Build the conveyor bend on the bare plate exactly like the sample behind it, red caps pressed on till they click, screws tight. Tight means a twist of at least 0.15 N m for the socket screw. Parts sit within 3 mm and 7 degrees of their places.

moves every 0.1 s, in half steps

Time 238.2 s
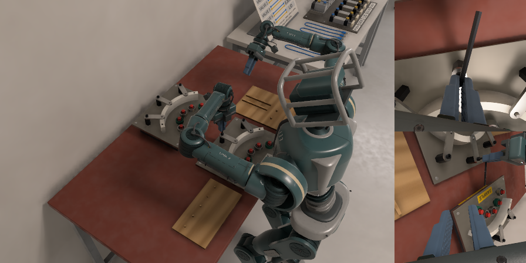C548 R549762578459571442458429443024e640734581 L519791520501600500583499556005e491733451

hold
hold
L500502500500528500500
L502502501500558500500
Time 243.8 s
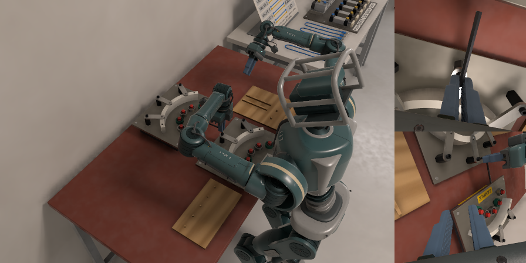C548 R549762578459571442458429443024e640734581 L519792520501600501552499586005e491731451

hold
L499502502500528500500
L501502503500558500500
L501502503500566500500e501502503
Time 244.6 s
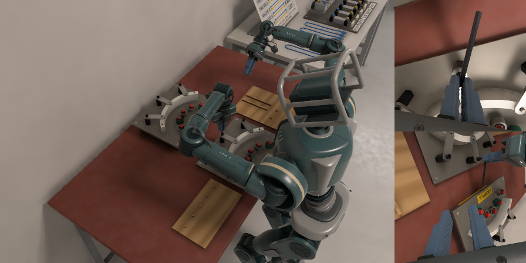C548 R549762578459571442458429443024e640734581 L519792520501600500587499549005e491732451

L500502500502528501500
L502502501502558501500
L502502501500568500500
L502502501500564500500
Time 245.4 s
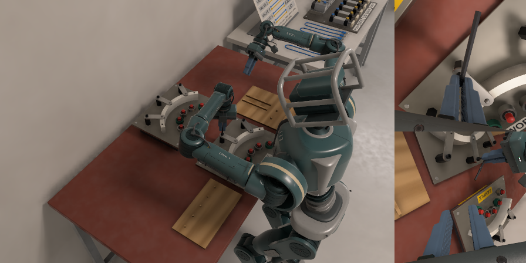C548 R549762578459571442458429443024e640734581 L520792520501600500600499499005e491734451

L499498502500474500500
L500486500500466500500
L500472500502462501500
L498474499502442501500
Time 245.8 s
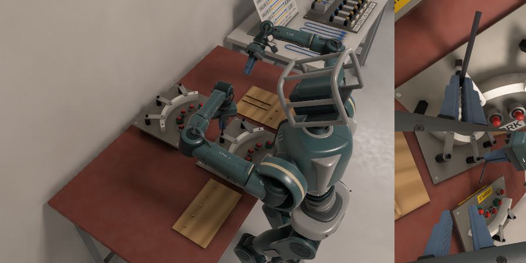C548 R549762578459571442458429443024e640734581 L520789521501600501597499522005e491732451

L497486497500420500500e502478494
L497492497500410500500
L499494497500408500500
L501494498501408498500
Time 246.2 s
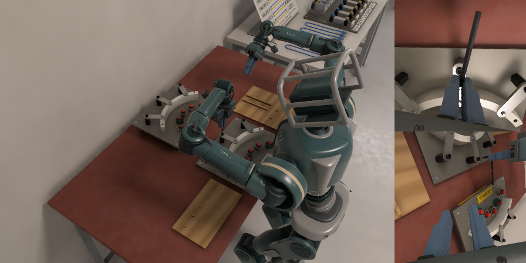C548 R549763578459571442458429443024e640734581 L519786520501600501571499571005e492728450

L499496497501410498500
L499496496500410500500
L499496496500410500500
L499494497500408500500e505476498
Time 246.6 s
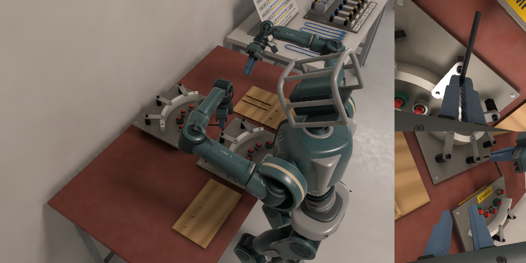C548 R549762578459571442458429443024e640734581 L519785519501600501501499600005e492726449

L499494497500410500500
L499496497499424502500
L499498497500444500500
L500498500500468500500
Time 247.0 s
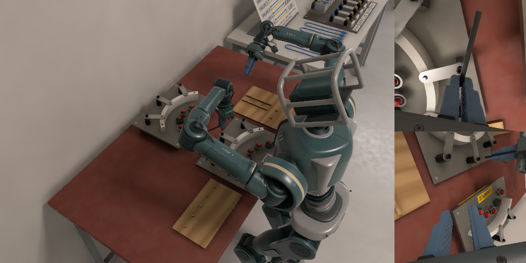C548 R549763578459571442458429443024e640734581 L519784519501600501447500585005e492722449

hold
hold
hold
L500514500500492500500
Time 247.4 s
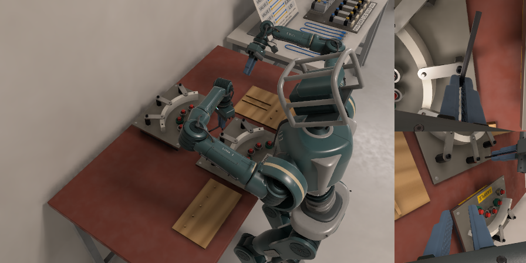C548 R549762578459571442458429443024e640734581 L519784519501600501443500582005e493722449

L500526500500484500500
L500528500500486500500
L500524500500492500500
L501516498500500500500
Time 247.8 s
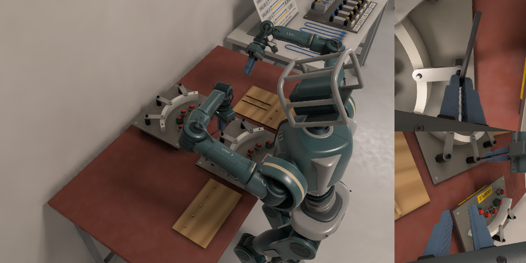C548 R549762578459571442458429443024e640734581 L519789519501600500436500577005e492724450

L500508500500508500500
L500504500500516500500
L500506500500518500500
L500504500500518500500
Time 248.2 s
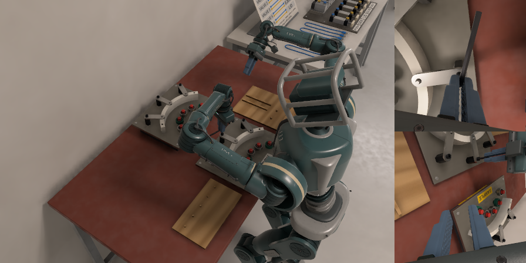C548 R549763578459571442458429443024e640734581 L519791519501600501443500582005e492725450

L500502500500520500500
L500500500500524500500
L499502502500532500500
L499502502498548499500
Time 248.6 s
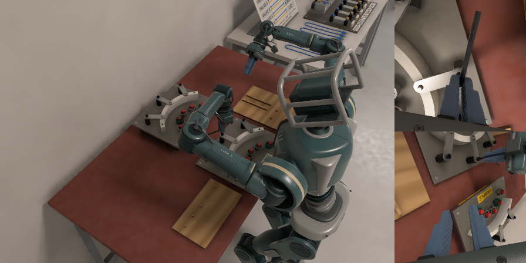C548 R549762578459571442458429443024e640734581 L519791519501600501459499591005e492726450

L499502502500562500500
L499502502500564500500
L499502502500558500500
L499502502498536499500
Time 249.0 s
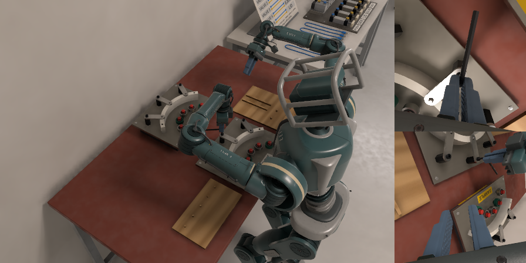C548 R549762578459571442458429443024e640734581 L519792519501600501503499600005e491728450

hold
hold
L500502500500482500500
L500498500500464500500
